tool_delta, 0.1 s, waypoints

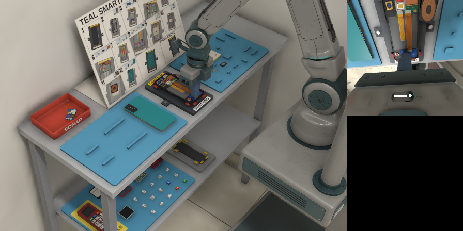R 107 1094 1258, 1 100 -1, 62 0 78, 0. Base. Camera 1134, 3 69 72, 100 -4 0

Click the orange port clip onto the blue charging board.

R500500508500500499501 B500500500
